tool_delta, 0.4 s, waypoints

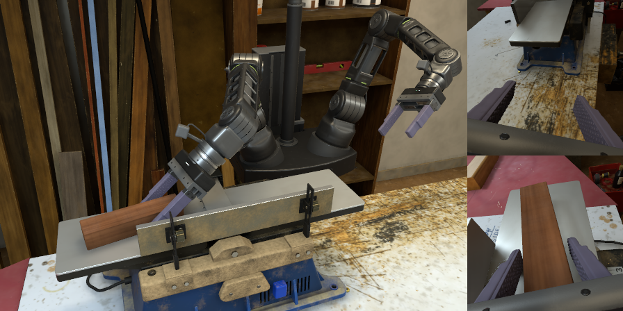R -177 506 668, -70 61 -37, -47 0 88, 65. L 437 465 977, -64 55 -53, -41 34 85, 84. Camera 730, 0 48 88, 100 1 0

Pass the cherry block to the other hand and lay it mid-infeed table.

R501500496500500500507 L500500500
